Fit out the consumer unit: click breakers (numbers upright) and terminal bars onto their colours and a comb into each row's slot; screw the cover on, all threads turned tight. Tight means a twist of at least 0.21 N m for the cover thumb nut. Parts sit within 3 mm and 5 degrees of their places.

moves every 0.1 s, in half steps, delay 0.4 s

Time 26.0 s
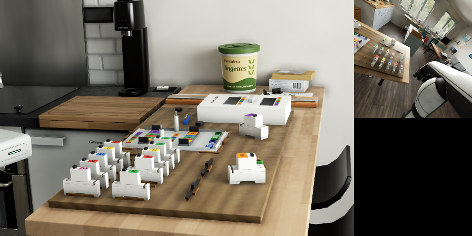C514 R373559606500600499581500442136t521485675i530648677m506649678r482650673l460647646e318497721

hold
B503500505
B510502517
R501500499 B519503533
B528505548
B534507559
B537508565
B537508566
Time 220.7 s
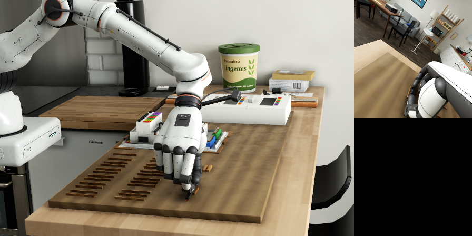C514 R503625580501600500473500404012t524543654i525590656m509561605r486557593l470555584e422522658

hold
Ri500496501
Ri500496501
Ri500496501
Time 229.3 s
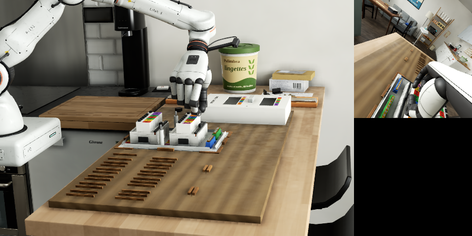C514 R512604682500600499469499405009t524545655i525588657m509561604r486558593l469556582e420510702

Rt500499502i500502503m500500502
Rt500491510i498514513m499501513
Rt499468522i499534521m497520549l501500500
Rt500455520i504550516m496560567
Rt500454510i506539507m497579555
Rt498468499i508524499m502561523
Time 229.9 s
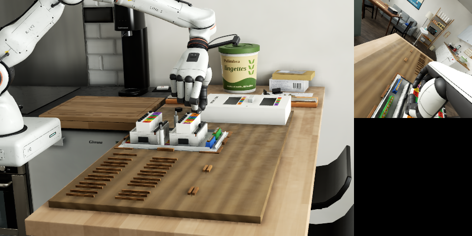C514 R512604682500600499469499405009t524545655i525589658m509561605r486558593l469555585e420510702

Ri507509498m504534503
Rm503515500
hold
R499490501500498500500t499507501i500498500m500493500
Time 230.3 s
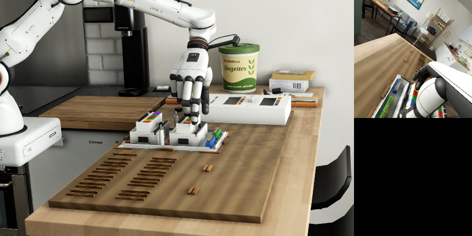C514 R512604682500600499469499405105t524500678i527639679m505614675r486558593l470555585e420510702

R505472512500492500500t499513502i500493500m500488500
R518462529500480500500t499515501i500492499m500489500
R538476560499460499500t500512500m500489500
R553496585497444500500t500509500i500494499m500489500
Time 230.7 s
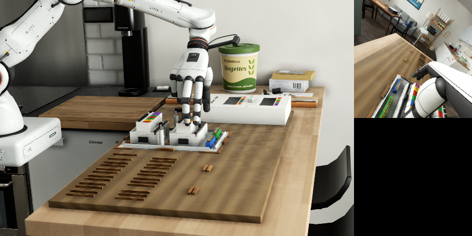C514 R512604682500600499469499405136t522484675i534644678m509649678r486558593l470555585e420510702

R558504596499438499500t500510500i500490500m500488500
R561502596500438497500t500511500i500488500m500488500
R561500596499438496500t500510500i500489500m500488500
R559502595499438496500t500509500i500489500m500488500
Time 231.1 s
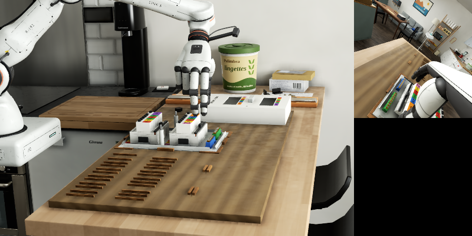C514 R519599691500600498491498400111t521502677i533634678m509633678r486558593l470555585e419510707

R558502596500436497500t500509500i500488500m500488500
R558502596502436496500t500509500i500489500m500488500
R559502595502438496500t500509500i500488500m500487500
R561500596502438496500t500509500i500488500m500487500
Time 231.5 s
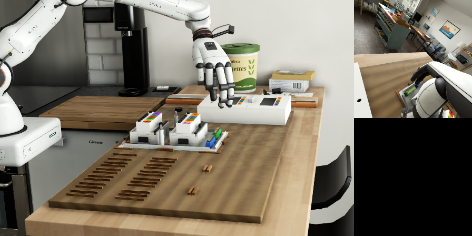C514 R531600710500600497532497405087t521513677i533622678m509620678r486558593l470555585e419512712

R561500593502436496500t500510500i500488500m500487500
R554502586503442494500t500510500i500487500m500494500
R544500569503454494500t500511500i500494500m500494500
R529498547504468496500t500510500i500494500
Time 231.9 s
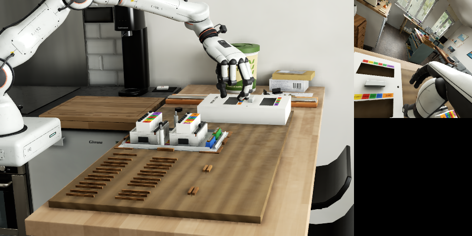C514 R544601731502600496572496431061t521524677i533608678m508604678r486558593l470555585e421515717

R515498522503484497500t500503499i500498499m500496499
Rt500501500i500499500m500499500
R499498499503500497500t500503499i500498499m500499499
Rt501510498i500495499m500497498r500500498l500500498
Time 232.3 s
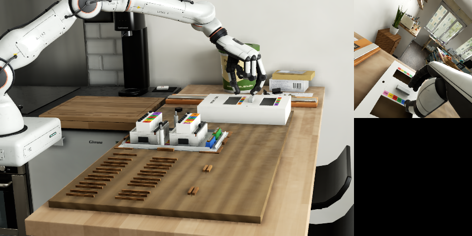C514 R557601749504600496594495467036t521536677i533593678m508593678r486558593l470555585e426523720

Rt500501500i501500500m500501500r500499500l500500499
R499502499t500501500i500501500m501500500l501500500
R504516496t499497501i500502501m500502501l500500501
R507528493r500500501l500500501
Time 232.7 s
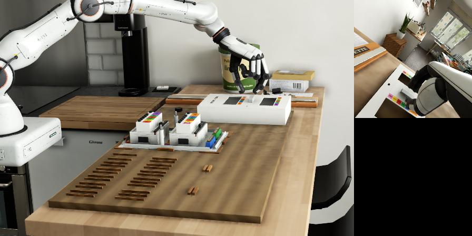C514 R559601752505600498596494474027t521542676i533590678m508589678r486558593l470555585e427524720

R504532496
R499522499t500499500
R496512498
R497506497t500503500i500496500m500497500
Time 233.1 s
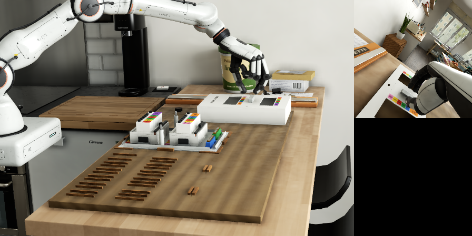C514 R560604752505600498596494474025t521544676i534590678m509589677r486557593l470555584e428527720

Ri500495500m500496501
Ri500495500
R497506497500500500500t500504500i500494500m500495500
Ri500499499m500498499
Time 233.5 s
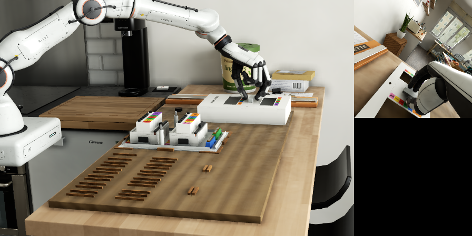C514 R561607752506600498596494474025t521544676i534590678m508590678r486557594l470555584e429527720

Rt500504500i500500499
Rt500504500
Rt500504500
Rt500504500m500499500
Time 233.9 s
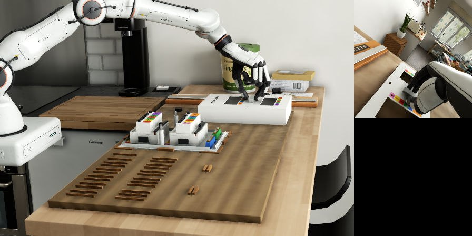C514 R561607752505600499596494474019t521546676i534586679m508586679r486557594l470555584e429527720

Rt500504500
Rt500501500
Rt501511496i499493498m500493497r500501499l500500499
Rt503528489i497484495m499484493r500500496l501501497
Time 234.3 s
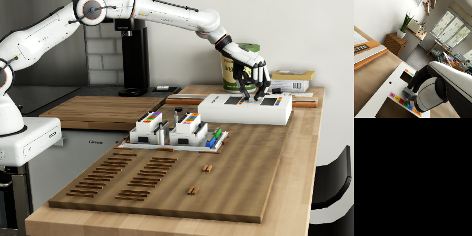C514 R561607752505600499596495474015t522550676i534587678m509586678r486557594l470555584e429528720

Rt505543479i496477491m499477488l501501496
Rt505544478i496477491m499477488r500500496l501501496
Rr500500496l501501496
Ri496477491r500500496
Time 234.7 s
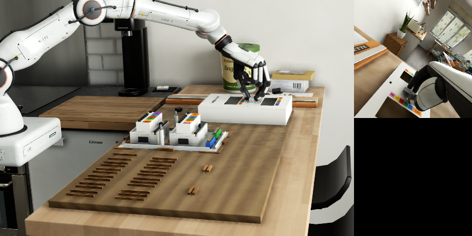C514 R561608752505600499596495474012t522553676i534586678m509586678r486557593l470555584e429527720

Rr500501496l500501497
Rr500501496l500501497
R496496498
R496476498r499501496l500501497
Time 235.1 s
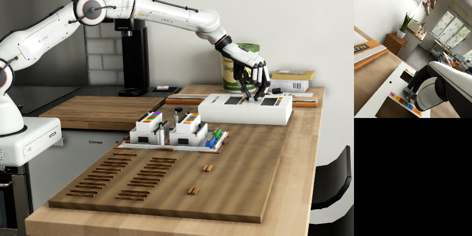C514 R561608752506600499596494474009t522555675i534585678m510585678r486557588l470557579e429527720

R496452498
R494434497500502500500
R489434494500506500500r500502498l500501498
R482440489500512500500
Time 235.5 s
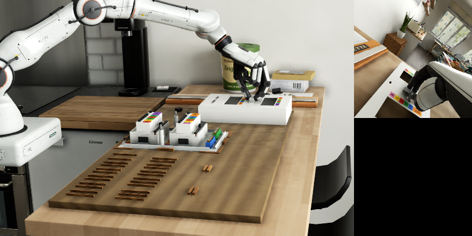C514 R561607752505600498596495474009t522554676i535585678m510585678r486558583l470558575e429527720

R471446483500520500500
R454450477500532500500t505543478r499502499
R438456467499542501500
R425470460499552501500
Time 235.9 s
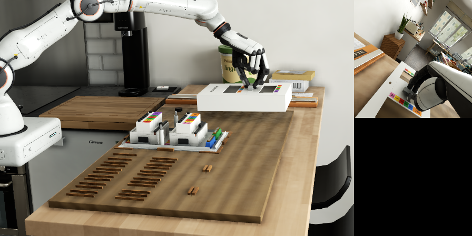C514 R559595751506600498595494471009t522554676i535584678m510585678r486559580l469559573e427524720

R417486454500560503500
R414492454498562504500
R413494452497564503500
R412494453497564503500
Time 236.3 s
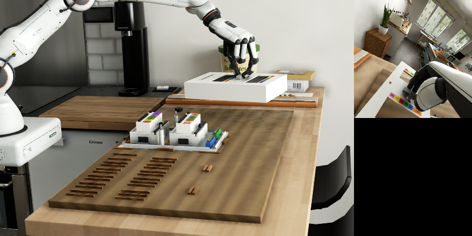C514 R547585744506600497581494441009t522554676i535584678m510585678r485561579l469560572e419514720

R413496452498562504500
R414494451498562504500
R413496449500564506500
R412494451500566506500
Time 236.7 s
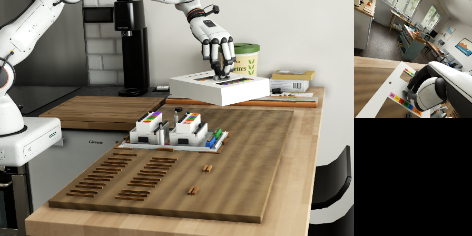C514 R528584735504600496545494411009t522554676i535584678m510585678r485561579l469560572e413509720

R412496451498564504500
R412496451498564504500
R412496451498564504500
R413496449500564506500
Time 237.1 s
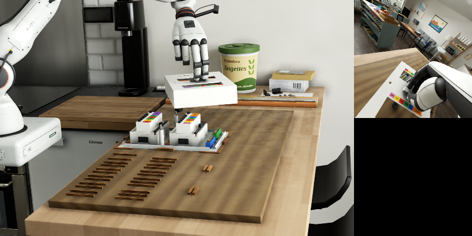C514 R512584726502600496505496400009t522554676i535584678m510585678r485561579l469560572e411507718

R417496451500564506500
R432496449500566503500
R449496450500566503500t506543478m497477488
R471496451500566503500
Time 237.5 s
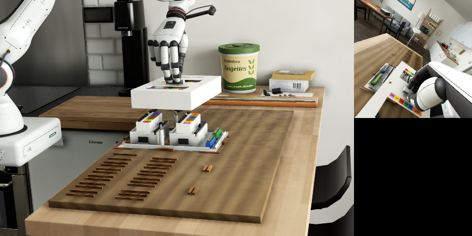C514 R493583716499600495458496409009t522554676i535584678m510585678r485561579l469560572e409503714

R491498451501568501500
R508498452501566501500
R519502453500566500500
R525510456500566497500
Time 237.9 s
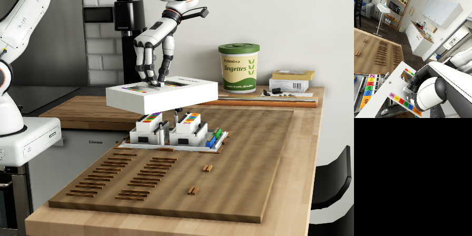C514 R480582706497600497420496440009t522554676i535584678m510585678r485561579l469560572e407500707

R526524457500562497500
R522550461500554497500
R517570471502540496500
R508570485502522496500
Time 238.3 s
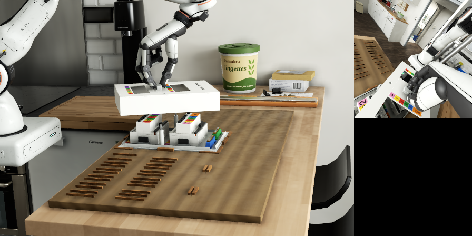C514 R483583697496600499401496487009t522554676i534585678m509584677r485561579l469560572e415505699

R500554494502508496500
R497526500
R497504500
hold
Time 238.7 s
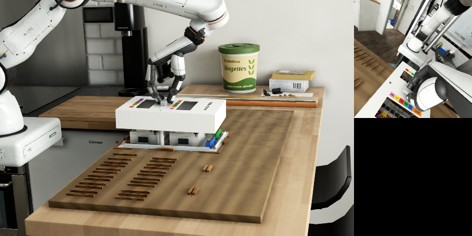C514 R488597689496600500403496525009t522554676i534585678m509584677r485561579l469560572e423513690

hold
R499506499
R500514500499500499500
R500518500
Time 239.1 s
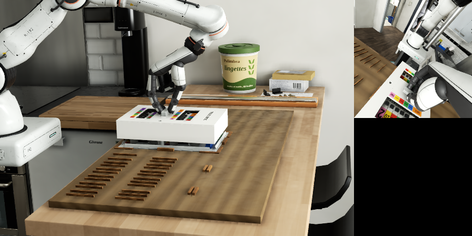C514 R488601689497600500403497525009t522554676i534585678m509584677r485561579l469560572e424513690

R497516500
R496514498
R496512498
R497508497
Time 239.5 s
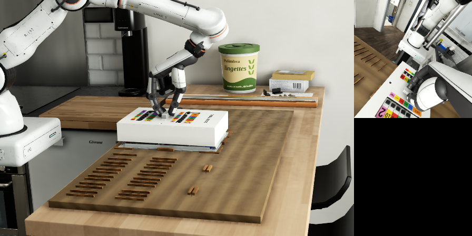C514 R489603689498600500403498525009t522554676i534585678m509584677r485561579l469560572e424513690

hold
hold
Rt503523491i497488496m499488495
Rt499500500i500499500m500499500
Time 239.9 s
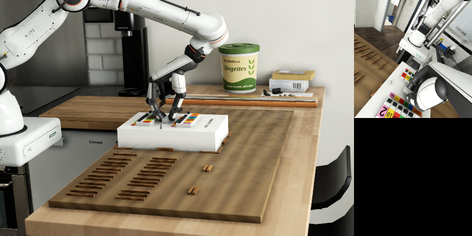C514 R489607689498600500403498525009t522554676i534584678m509584677r485561579l469560572e425514690

Rt500499500i500501500m500501500
R497504500t500499500i501502500m500502500
Rt500499500i500502500m500502500
Rt500499500i500502500m500502500
R499490501501496501500t500491500i500506500m500506500r500499502l500499502
R501468504501488501500t500486500i500508500m500511500r500498506l501498505
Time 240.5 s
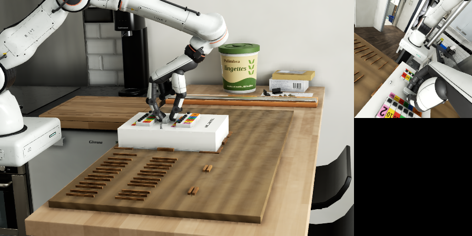C514 R489607689498600500403498525014t522552676i535587678m509586678r485561579l469560572e425514690

R506460513500470500500i499506500m500508500r501495507l502495506
R512476525500450500500t499495500i499501500m500502500r500498508l501499505
R517494533499438501500m500498500l500499503
R520500533499436501500t500501501i500499500r500500506l500500502
R518498532500434500500r500500503l500500502
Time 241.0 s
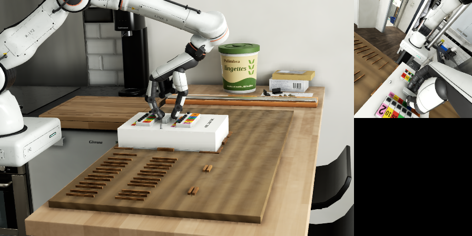C514 R489604690498600500402498521027t522544676i535592678m509592677r486560582l469559574e425514691

R518498532500434500500r500500503l501500502
R518498532499434499500r500500502l501500502
R518498532499434499500l501500502
R518496532500436500500l500500503
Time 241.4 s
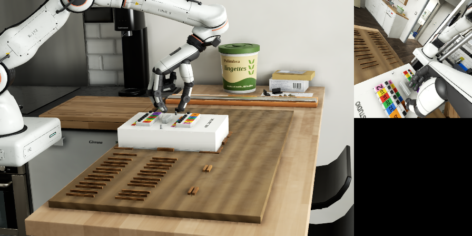C514 R493601696498600500402498478034t521539676i534593678m509594677r486557590l469556580e425516699

R518496532501436499500
R518496532501434499500l500499502
R517494531500436497500
R518496532500436497500
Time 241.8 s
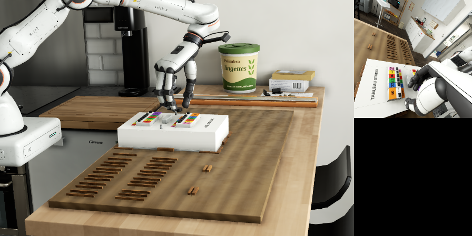C514 R497601703498600499426498433033t522540677i534593678m509594677r486557593l470556582e422514708

R517498533501436499500
R517496533501434499500
R516496532503436497500
R516500532503436497500
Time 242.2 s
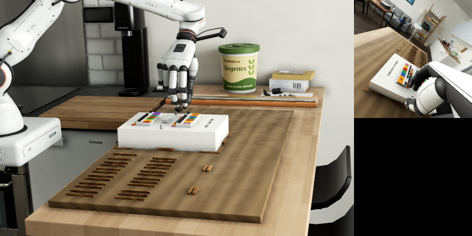C514 R502601710498600499467498406033t522540677i534593678m509594677r486557594l469555585e415508712

R517506531501436499500
R517520531503436497500
R517540531503438497500
R510552523503452497500
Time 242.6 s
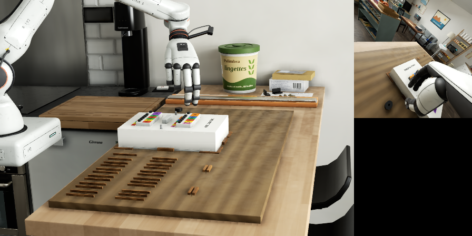C514 R507601718499600499516499401033t522540677i534593678m509594677r486557594l469555585e407502713

R505558512503472497500
R500546503503490497500
R497522500503498497500
hold
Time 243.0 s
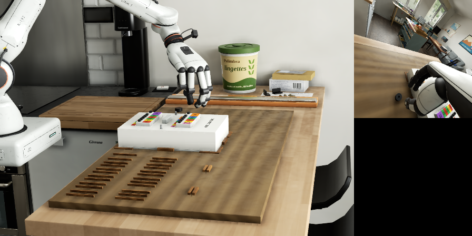C514 R511606725499600499561499421033t522540677i534593678m509594677r486557594l469555585e402498712

hold
hold
R503514497
R506530497
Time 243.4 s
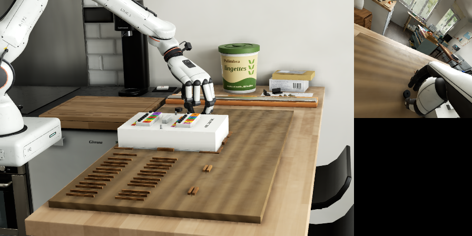C514 R512616727500600499572500430033t522540677i534593678m509594677r486557594l469555585e403499712

R503534497
R500528497500502500500
R497516497
hold
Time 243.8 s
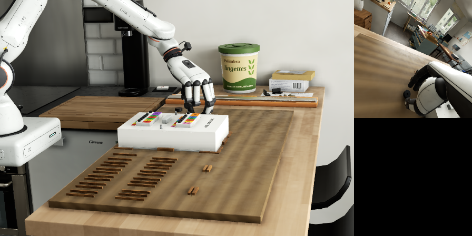C514 R513617727500600500571500430033t522540677i534593678m509594677r486557594l469555585e404499712

Rt501505500i500496500m500496500
hold
Ri500495500m500496500
Rt501506499i500495500m500496500
